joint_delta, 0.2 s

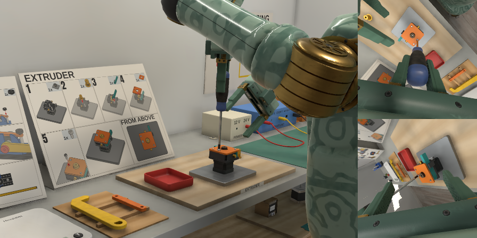R joints 46 43 -29 109 -118 91 34, 498 -145 148, 15 75 -65, -27 -60 -75, 90. L joints 121 1 -98 76 -101 106 -112, 483 -49 252, 1 -1 -100, -48 88 -1, 29. Torso joints 288. Base. Camera -304 951 450, 66 -71 -22, -73 -69 4

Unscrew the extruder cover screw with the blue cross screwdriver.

R500500500500500500501500 L484501521501467522759471 B500500500
